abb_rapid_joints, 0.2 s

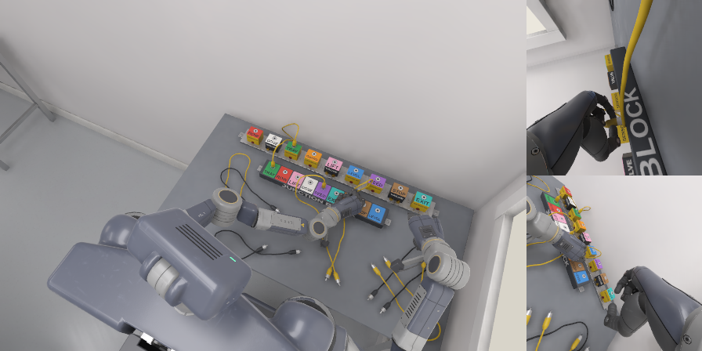R joints 80 55 -54 99 71 -78 -39, 491 -402 228, 29 -11 -95, 81 56 18, 10, tips 18 29 106, 17 65 108, 6 44 74, -10 40 66, -22 39 60. L joints -22 56 -86 40 -33 -44 45, 628 -190 55, 88 24 -40, -33 92 -19, 1, tips 14 -36 105, 20 -59 109, 6 -45 63, -10 -43 56, -22 -42 51. Torso joints 641. Base. Camera -15 -200 1236, 42 24 -87, 45 -89 -3
T_ROB_R: MoveAbsJ [80.0,54.9,-53.6,98.9,71.4,-78.5,-39.3], vmax, fine, tool0;
T_ROB_R: g_MoveTo 10.3;
T_ROB_R: Set_thumb [17.6,29.1,106.3];
T_ROB_R: Set_index [17.5,65.1,107.5];
T_ROB_R: Set_middle [6.5,43.6,74.2];
T_ROB_R: Set_ring [-9.8,40.0,66.3];
T_ROB_R: Set_little [-21.6,39.2,59.7];
T_ROB_L: MoveAbsJ [-22.1,55.8,-86.3,40.3,-33.1,-43.8,44.9], vmax, fine, tool0;
T_ROB_L: g_MoveTo 1.2;
T_ROB_L: Set_thumb [14.4,-35.7,105.0];
T_ROB_L: Set_index [20.4,-58.7,108.8];
T_ROB_L: Set_middle [6.4,-44.9,62.9];
T_ROB_L: Set_ring [-10.0,-43.0,56.2];
T_ROB_L: Set_little [-22.2,-41.5,51.1];
Set_torso [641.2];
Set_base [0.0,0.0,0.0];

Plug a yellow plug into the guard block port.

T_ROB_R: MoveAbsJ [79.9,54.9,-53.6,98.7,71.4,-78.4,-39.3], vmax, fine, tool0;
T_ROB_R: g_MoveTo 10.4;
T_ROB_R: Set_thumb [17.6,28.9,106.4];
T_ROB_R: Set_index [17.0,65.2,107.5];
T_ROB_R: Set_middle [6.5,43.7,74.3];
T_ROB_R: Set_ring [-9.8,40.0,66.5];
T_ROB_R: Set_little [-21.3,39.7,59.5];
T_ROB_L: MoveAbsJ [-22.6,55.1,-86.6,38.6,-34.0,-43.2,46.5], vmax, fine, tool0;
T_ROB_L: g_MoveTo 0.0;
T_ROB_L: Set_thumb [21.1,-59.3,90.1];
T_ROB_L: Set_index [24.3,-33.8,89.9];
T_ROB_L: Set_middle [6.4,-44.9,63.8];
T_ROB_L: Set_ring [-10.6,-42.8,56.0];
T_ROB_L: Set_little [-21.9,-41.5,51.1];
Set_base [0.1,0.0,0.0];
